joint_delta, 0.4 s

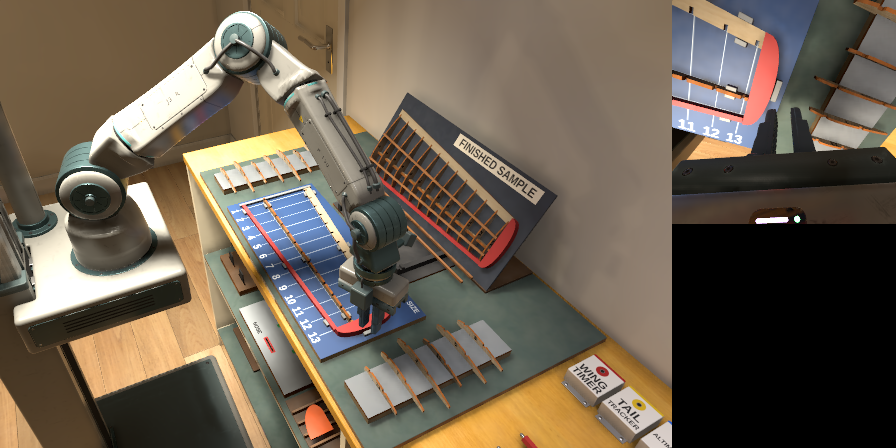R joints 14 49 -48 98 44 54 75, 425 -391 75, 0 0 -100, 43 -90 0, 15. Torso joints 539. Base. Camera 66 -926 801, 37 69 -62, 89 -46 2

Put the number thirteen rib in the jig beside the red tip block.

R608490581449429491180500 B500500500
